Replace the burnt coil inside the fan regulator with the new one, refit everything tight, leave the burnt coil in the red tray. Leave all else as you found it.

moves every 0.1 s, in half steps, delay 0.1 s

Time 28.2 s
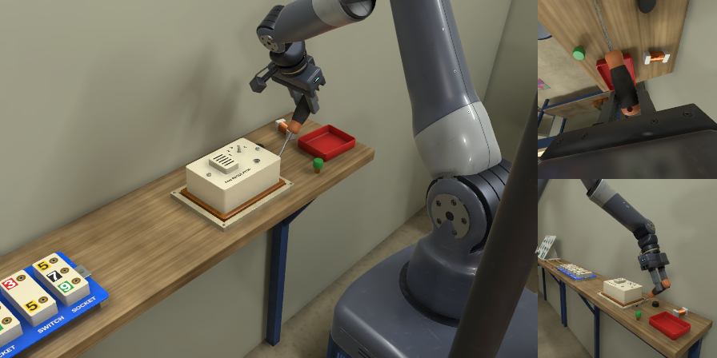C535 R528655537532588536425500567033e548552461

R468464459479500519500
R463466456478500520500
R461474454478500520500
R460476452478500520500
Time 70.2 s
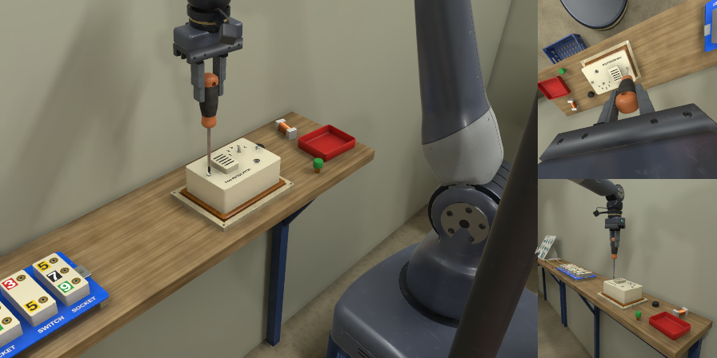C535 R479623482499600502420500441031e548542437

R500498500498620501500
R500498500500620500500
R501498502499618498500
R501498502497620500500
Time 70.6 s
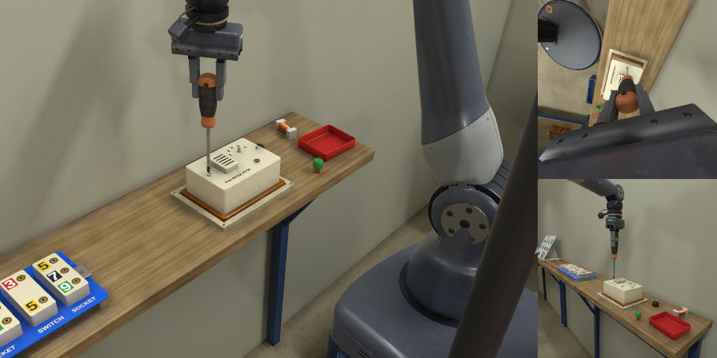C535 R478623482500600502403500524031e547542437

R501500502498618501500
R503500500500618500500
R503500500500612500500
R501506502500572500500
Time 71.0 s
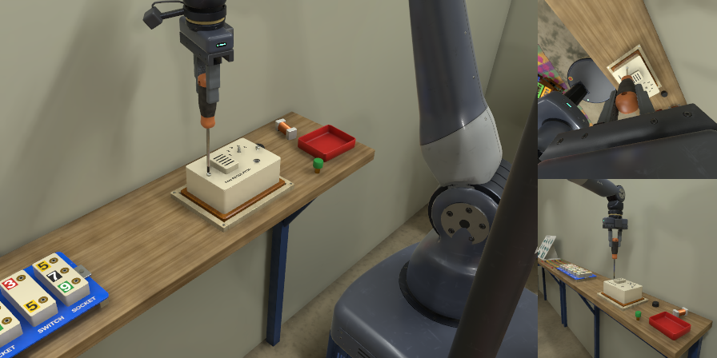C535 R478623482502600501457500590031e546543438

R501512502500516500500
R502510499500454500500
R502506499501406502500
R503506498501384502500
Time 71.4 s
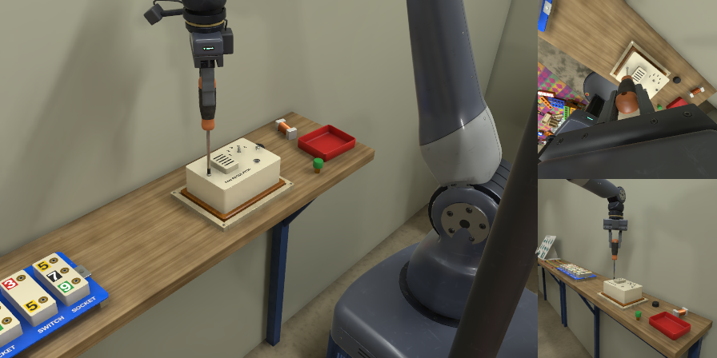C535 R478624483502600500481500598031e546543438

R504506499501380502500
R503506500501380502500
R503506500500380500500
R503506500502380499500
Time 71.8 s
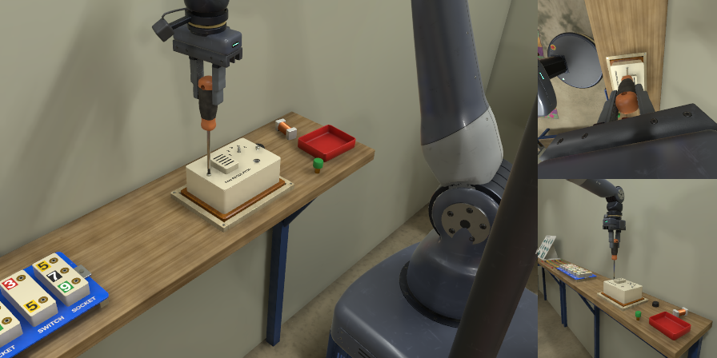C535 R478624482501600502409500542031e547542437

R503506500503378500500
R503506500501376502500
R503506500500376500500
R503506500502380499500
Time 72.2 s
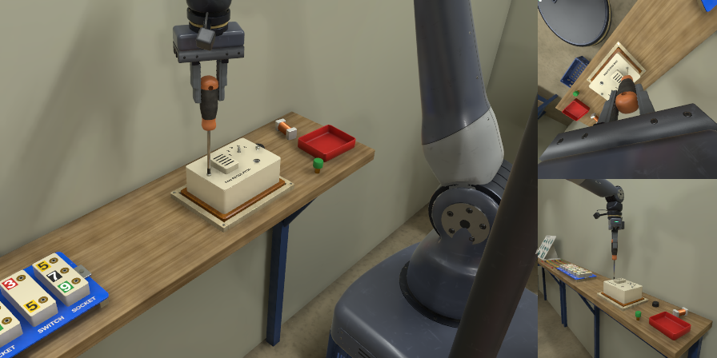C535 R479624482499600502410500457031e548542437

R503506500503378500500
R503506500502378499500
R503506500502380499500
R504506502502378499500
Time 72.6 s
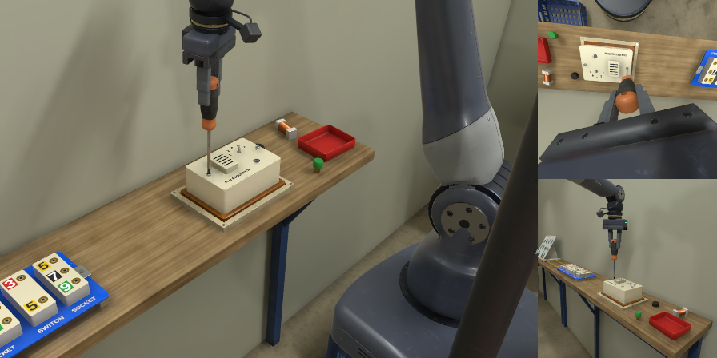C535 R479624482497600501466500406031e548542437

R504506502502378499500
R501506502502380499500
R501506502502378499500
R501506502503378500500
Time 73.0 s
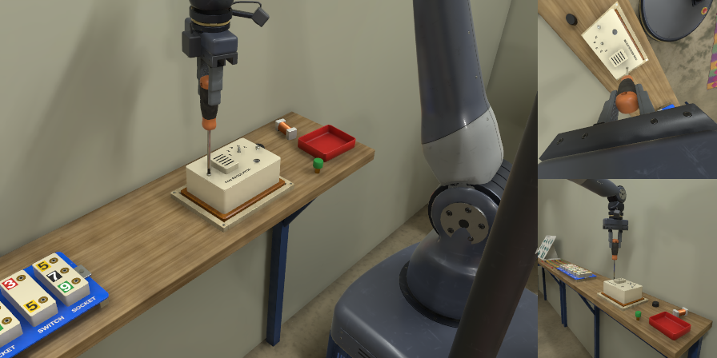C535 R479624483498600499560500420031e548542438

R501506502503380500500
R501506502503378500500
R500506500503386500500
R502506499503426500500
